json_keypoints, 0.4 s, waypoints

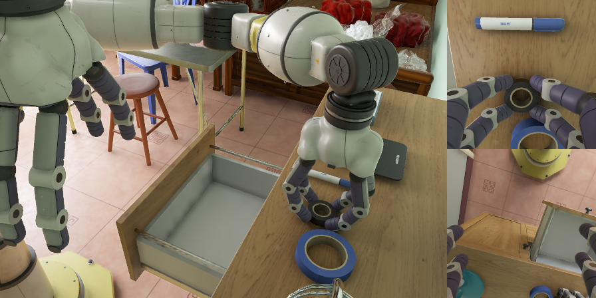R 571 0 1054, 0 0 -100, -37 93 0, 202, tips 30 -117 235, 29 116 235, -29 116 235, -29 -116 235. L 874 343 824, 0 0 -100, 100 7 0, 29, tips 30 27 234, 29 -28 234, -29 -28 234, -29 27 234. Camera 956 -234 1403, -40 68 -61, 86 51 1
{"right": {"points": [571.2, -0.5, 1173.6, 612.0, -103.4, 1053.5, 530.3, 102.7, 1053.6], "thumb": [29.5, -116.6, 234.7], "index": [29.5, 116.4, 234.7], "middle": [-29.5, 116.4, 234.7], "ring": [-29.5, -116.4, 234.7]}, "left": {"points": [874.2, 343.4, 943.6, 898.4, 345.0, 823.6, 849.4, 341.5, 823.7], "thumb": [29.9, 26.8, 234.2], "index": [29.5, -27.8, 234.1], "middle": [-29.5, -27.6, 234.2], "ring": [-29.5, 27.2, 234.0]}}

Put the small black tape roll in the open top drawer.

{"right": {"points": [571.4, -0.6, 1173.6, 612.1, -103.6, 1053.5, 530.5, 102.5, 1053.6]}, "left": {"points": [871.8, 342.3, 963.8, 888.6, 343.3, 843.8, 854.6, 340.9, 843.9], "thumb": [29.6, 18.5, 231.5], "index": [29.5, -16.9, 230.6], "middle": [-29.5, -16.0, 230.6], "ring": [-29.5, 15.8, 230.2]}}
